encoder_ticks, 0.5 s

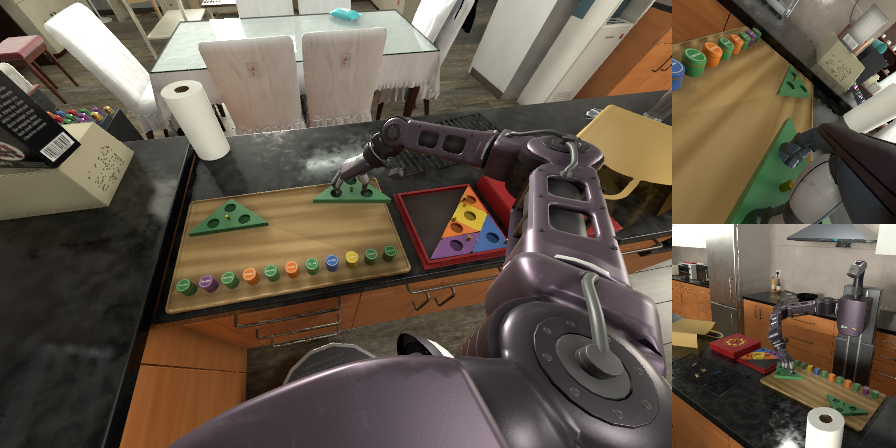R joints 79 57 -93 88 112 -51 -50, 512 -200 73, 0 -1 -100, 34 94 -1, 48, tips 12 8 104, 20 69 106, 6 69 105, -8 34 49, -18 33 44. Torso joints 667. Base. Head -19 56. Camera 119 -25 546, 53 -18 -83, -32 -95 0
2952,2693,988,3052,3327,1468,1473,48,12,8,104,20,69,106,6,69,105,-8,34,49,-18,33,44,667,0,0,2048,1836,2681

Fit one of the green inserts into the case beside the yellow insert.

3031,2843,874,3238,2950,1618,2133,33,13,22,103,20,62,105,5,63,104,-9,35,47,-18,35,43,666,0,0,2048,1836,2681
